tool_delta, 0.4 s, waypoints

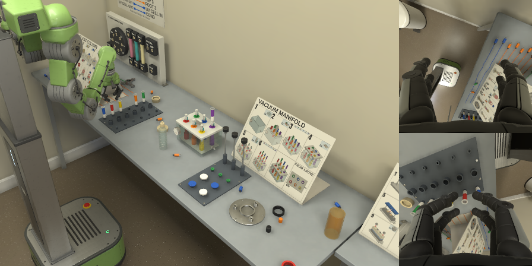R -446 1053 1818, -7 98 16, -90 1 -43, 25, tips 19 -21 146, 18 21 147, -18 20 146, -18 -20 146. L -1028 919 2169, 0 100 -1, 54 0 84, 126, tips 18 74 147, 18 -74 147, -18 -74 147, -18 74 147. Base. Camera 1204, 0 58 82, 100 0 0

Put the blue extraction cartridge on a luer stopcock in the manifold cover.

R461544556500496504499t500500501i500500500m500500500r500500500 L500500500500500500500 B500500500
